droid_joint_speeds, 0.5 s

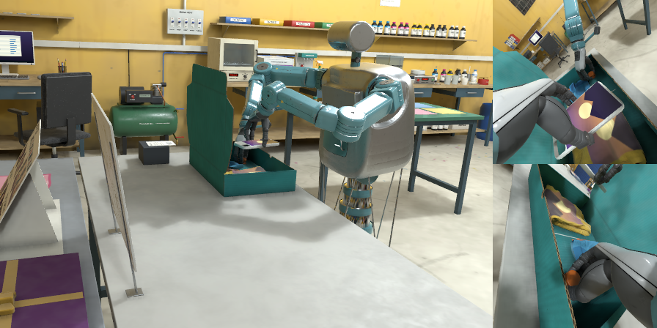R joints 103 47 -124 110 57 -27 37, 487 -152 21, 0 0 -100, 69 73 0, 26, tips 15 24 125, 21 65 125, 4 65 125. L joints 79 36 -62 95 90 -72 -23, 518 93 164, 0 -1 -100, -24 97 -1, 73, tips 15 -3 124, 21 -91 125, 4 -92 125. Torso joints 278. Base. Camera 1158 1754 568, -33 -91 -27, -94 33 5

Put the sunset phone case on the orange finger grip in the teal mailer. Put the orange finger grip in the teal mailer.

[0.00, 0.00, 0.00, 0.00, 0.00, 0.00, 0.00, 0.65, -0.001, -0.022, 0.003, 0.002, 0.022, 0.003, 0.000, 0.009, 0.001, 0.00, 0.00, 0.00, 0.00, 0.00, 0.00, 0.00, 0.39, 0.000, 0.000, 0.000, 0.000, 0.000, 0.000, 0.000, 0.000, 0.000, 0.000, 0.000, 0.000, 0.000]
